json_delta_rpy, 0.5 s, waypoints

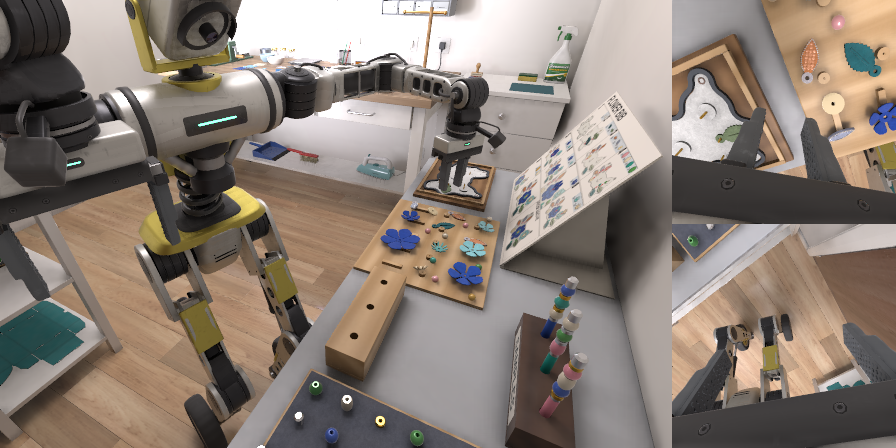R 352 -247 238, 0 0 -100, 0 -100 0, 110. L 344 451 71, 0 0 -100, -25 -97 0, 36. Base. Camera 705 -268 457, -61 57 -56, 68 73 0

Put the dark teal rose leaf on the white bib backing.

{"left": {"position": {"x": 27.5, "y": -40.9, "z": 0.2}, "rotation": {"roll": 0.1, "pitch": 0.0, "yaw": 38.1}}}
